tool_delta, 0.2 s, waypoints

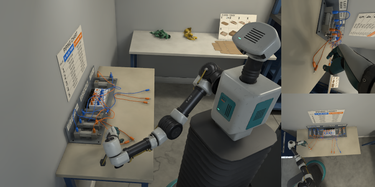R -102 924 784, 50 67 55, -74 0 67, 14, tips 15 26 124, 15 67 125, 7 44 74, -10 40 66, -21 38 59. Base. Camera 1864, 1 61 79, 100 -2 0

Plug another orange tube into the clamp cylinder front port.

R509496531502490502499t500500500i500500500m500500500r500500500l500500499 B500501500
